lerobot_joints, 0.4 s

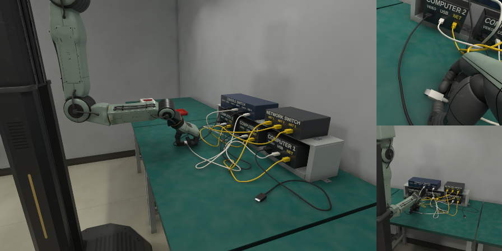R joints 13 -9 102 27 -64 -14, 501 31 797, -4 34 -94, 100 4 -3, 9, tips 23 36 128, 24 76 130, 8 52 90, -13 49 80. Torso joints 721. Base. Camera 216 -923 1211, 28 91 -30, 95 -30 -2
{"j1.pos": 12.7, "j2.pos": -9.0, "j3.pos": 102.3, "j4.pos": 27.3, "j5.pos": -63.7, "j6.pos": -13.7, "grip.pos": 8, "thumb_x.pos": 22.5, "thumb_y.pos": 36.3, "thumb_z.pos": 128.4, "index_x.pos": 23.9, "index_y.pos": 75.9, "index_z.pos": 129.9, "middle_x.pos": 7.7, "middle_y.pos": 52.4, "middle_z.pos": 89.5, "ring_x.pos": -13.4, "ring_y.pos": 48.5, "ring_z.pos": 79.8, "t1.pos": 720.5, "forward.pos": 0.0, "left.pos": 0.0, "turn_left.pos": 0.0}

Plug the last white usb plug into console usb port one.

{"j1.pos": 12.5, "j2.pos": -9.0, "j3.pos": 102.1, "j4.pos": 27.2, "j5.pos": -63.7, "j6.pos": -13.6, "grip.pos": 3, "thumb_x.pos": 22.5, "thumb_y.pos": 39.8, "thumb_z.pos": 128.4, "index_x.pos": 24.0, "index_y.pos": 70.7, "index_z.pos": 130.6, "middle_x.pos": 7.4, "middle_y.pos": 52.7, "middle_z.pos": 89.6, "ring_x.pos": -13.4, "ring_y.pos": 48.5, "ring_z.pos": 79.9, "t1.pos": 720.2, "forward.pos": 0.2, "left.pos": 0.0, "turn_left.pos": 0.0}
